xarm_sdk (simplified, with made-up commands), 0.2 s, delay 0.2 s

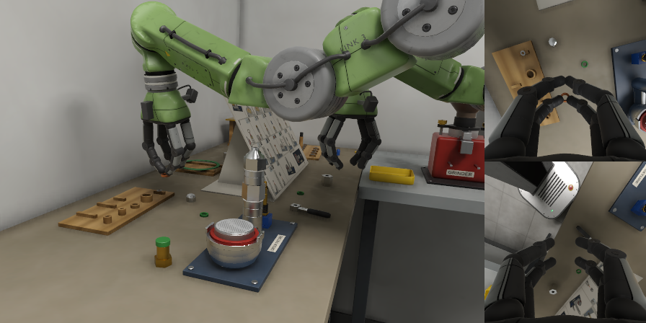R 261 -67 120, 0 0 -100, 71 71 0, 31, tips 18 -23 146, 18 24 147, -18 24 147, -18 -24 147. L 529 170 108, 2 -17 -99, -100 -1 -1, 0, tips 19 6 146, 18 -7 146, -18 -10 147, -18 10 147. Base. Camera -9 682 287, 57 -79 -22, -81 -59 3
right.set_servo_cartesian([260.9, -66.6, 120.2, 180.0, 0.0, 135.0])
right.set_gripper_position(210)
right.move_thumb(18.3, -23.4, 146.5)
right.move_index(18.4, 23.8, 146.8)
right.move_middle(-18.4, 23.6, 146.7)
right.move_ring(-18.4, -23.8, 146.8)
left.set_servo_cartesian([529.5, 170.5, 108.1, -179.2, -9.5, -89.4])
left.set_gripper_position(0)
left.move_thumb(18.5, 6.0, 145.8)
left.move_index(18.4, -6.9, 146.1)
left.move_middle(-18.4, -10.0, 147.0)
left.move_ring(-18.4, 10.3, 146.8)
base.move(0.0, 0.0, 0.0)

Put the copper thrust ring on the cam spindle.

right.set_servo_cartesian([261.3, -66.7, 120.2, 179.9, -0.1, 135.0])
right.set_gripper_position(211)
right.move_thumb(18.2, -23.6, 146.5)
right.move_index(18.4, 23.7, 147.0)
right.move_middle(-18.4, 23.3, 146.6)
right.move_ring(-18.4, -23.7, 146.8)
left.set_servo_cartesian([442.0, 122.3, 129.5, -179.9, -9.2, -87.0])
left.move_thumb(18.5, 3.4, 144.7)
left.move_index(18.4, -2.2, 144.3)
left.move_middle(-18.4, -3.7, 144.6)
left.move_ring(-18.4, 3.8, 144.5)
base.move(0.1, -0.1, 0.0)
